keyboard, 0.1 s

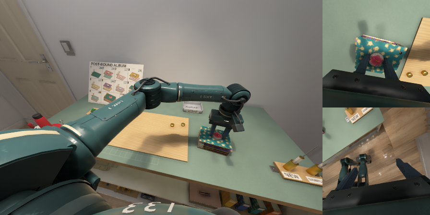R 459 204 -29, 0 100 0, 87 0 -49, 110. L 256 389 323, 0 100 0, -94 0 34, 40. Base. Head 29 36. Camera 455, 0 59 81, 100 0 0

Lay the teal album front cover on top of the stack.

L> f3 x10
